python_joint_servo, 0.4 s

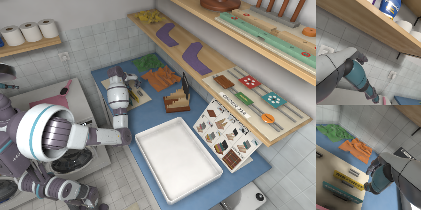R joints 38 18 -16 101 -8 -102 51, 738 -296 167, 5 -4 -100, 72 -69 6, 31, tips 20 35 153, 30 85 155, 6 88 155. L joints -22 32 39 126 45 -26 59, 502 545 291, 83 -42 -37, -54 -75 -37, 119, tips 21 14 152, 30 -130 154, 6 -130 154. Torso joints 569. Base. Camera -379 -734 1201, 67 14 -72, 20 -98 0
right.servo_j([0.659, 0.317, -0.274, 1.758, -0.144, -1.781, 0.881])
right.gripper.move(0.031)
right.move_thumb(0.020, 0.035, 0.153)
right.move_index(0.030, 0.085, 0.155)
right.move_middle(0.006, 0.088, 0.155)
left.servo_j([-0.381, 0.559, 0.675, 2.206, 0.793, -0.462, 1.024])
left.gripper.move(0.119)
left.move_thumb(0.021, 0.014, 0.152)
left.move_index(0.030, -0.130, 0.154)
left.move_middle(0.006, -0.130, 0.154)
torso.move(0.569)
base.move(0.000, 0.000, 0.000)

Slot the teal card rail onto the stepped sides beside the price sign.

right.servo_j([0.629, 0.243, -0.355, 1.714, -0.219, -1.752, 0.956])
left.servo_j([-0.380, 0.559, 0.675, 2.207, 0.793, -0.462, 1.025])
left.move_thumb(0.021, 0.013, 0.152)
